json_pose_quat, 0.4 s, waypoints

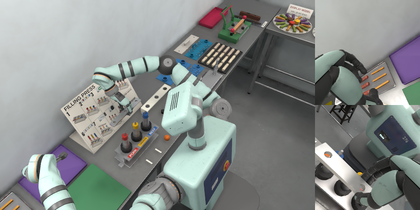R 465 -29 256, 1 -3 -100, -100 -1 -1, 23, tips 13 22 104, 20 58 105, 5 58 105. L 452 440 334, 0 0 -100, -97 -26 0, 21, tips 14 -16 90, 14 -62 92, 5 -37 63. Base. Camera -123 524 1181, 39 -54 -75, -81 -59 0
{"right": {"position": [0.465, -0.029, 0.256], "rotation": [0.005, 0.712, -0.702, 0.014], "gripper": 0.023, "thumb": [0.013, 0.022, 0.104], "index": [0.020, 0.058, 0.105], "middle": [0.005, 0.058, 0.105]}, "left": {"position": [0.452, 0.440, 0.334], "rotation": [0.000, 0.794, -0.608, 0.001], "gripper": 0.021, "thumb": [0.014, -0.016, 0.090], "index": [0.014, -0.062, 0.092], "middle": [0.005, -0.037, 0.063]}, "base": [0.000, 0.000, 0.000]}

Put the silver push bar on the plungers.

{"right": {"position": [0.413, -0.025, 0.249], "rotation": [0.006, 0.711, -0.703, 0.012], "gripper": 0.008, "thumb": [0.015, 0.040, 0.099], "index": [0.019, 0.050, 0.103], "middle": [0.005, 0.050, 0.102]}, "left": {"position": [0.452, 0.439, 0.334], "rotation": [-0.001, 0.794, -0.608, 0.001], "thumb": [0.014, -0.016, 0.091]}}
